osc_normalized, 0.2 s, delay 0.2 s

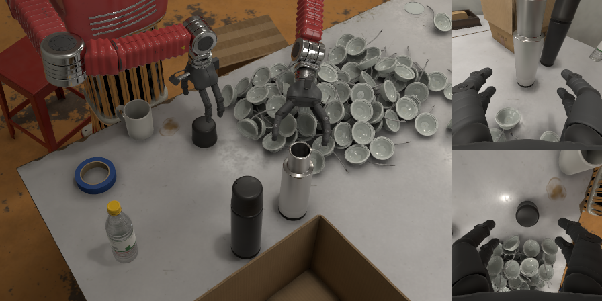R 452 57 159, 0 0 -100, -100 0 0, 104, tips 18 -60 147, 18 60 147, -18 60 147, -18 -60 147. L 700 205 160, 69 -58 -43, -63 -77 3, 115, tips 18 65 147, 18 -65 147, -18 -65 147, -18 65 147. Camera 1494 -514 1402, -54 33 -78, 54 84 -1

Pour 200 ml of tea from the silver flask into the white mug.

[0.000, 0.000, 0.000, 0.000, 0.000, 0.000, -0.66, 0.000, 0.000, 0.000, 0.000, 0.000, 0.000, 0.000, 0.000, 0.000, 0.000, 0.000, 0.000, 0.008, -0.003, -0.014, -0.004, -0.007, -0.004, -0.82, 0.000, 0.000, 0.000, 0.000, 0.000, 0.000, 0.000, 0.000, 0.000, 0.000, 0.000, 0.000]
